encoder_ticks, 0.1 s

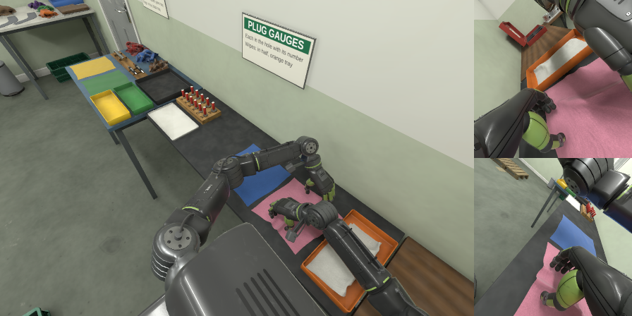R joints 69 2 -79 87 75 -60 -10, 389 183 26, -1 2 -100, 0 100 2, 50, tips 15 14 124, 21 79 126, 4 79 125, -12 80 122, -28 82 109. L joints 68 31 -60 61 99 -81 -68, 566 164 28, 0 -1 -100, 1 100 -1, 50, tips 15 -15 124, 21 -79 125, 4 -79 125, -13 -80 122, -28 -82 109. Torso joints 335. Base. Camera 44 0 794, 42 51 -75, 76 -64 -1
2838,2073,1148,3035,2904,1360,1935,50,15,14,124,21,79,126,4,79,125,-12,80,122,-28,82,109,2827,2402,1367,2743,3176,1121,1280,50,15,-15,124,21,-79,125,4,-79,125,-13,-80,122,-28,-82,109,335,0,0,2048

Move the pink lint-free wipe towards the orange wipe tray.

2831,2074,1144,3032,2900,1366,1931,50,15,14,124,21,79,126,4,79,125,-12,80,122,-28,82,109,2821,2399,1367,2736,3174,1126,1272,50,15,-14,124,21,-80,125,4,-79,125,-13,-79,122,-28,-82,109,335,0,0,2048
